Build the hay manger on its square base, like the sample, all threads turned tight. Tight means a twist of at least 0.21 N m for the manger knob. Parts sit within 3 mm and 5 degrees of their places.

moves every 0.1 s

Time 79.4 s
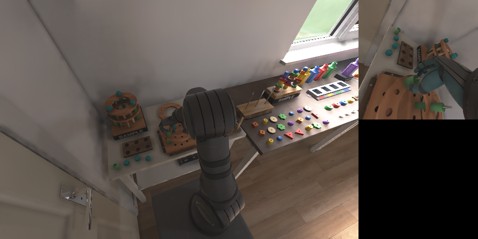C550 R485651358500600506401499517033t513516605i520562605m505562606e514552296

R469483484499500500500
R454495477
R446508472498500500500
R442517469
R440521468498500500500
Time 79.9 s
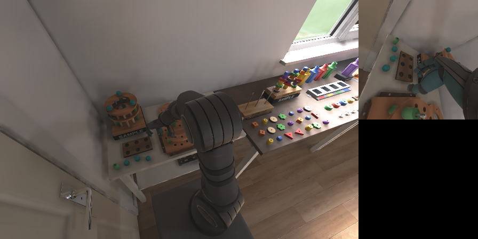C550 R468649349500600504401499517034t512516605i520563605m505563606e513550291

R440522468
R440522468
R440522468499500500500
R440522468498500500500e468513502
R440522468e466516501
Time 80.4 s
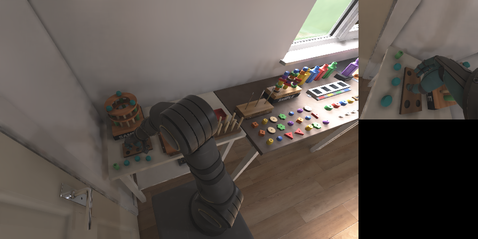C550 R444659336501600502402500517034t512516605i520563605m505563606e502554292

R441522469e465518500
R445520471499500501500
R452518475499499501500
R465518481
R479518489
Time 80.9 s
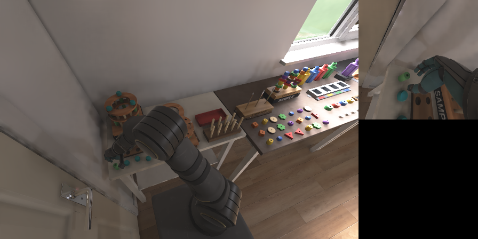C550 R424667325501600501401501517034t512516605i520563605m505563606e490561292

R490513495
hold
hold
hold
hold
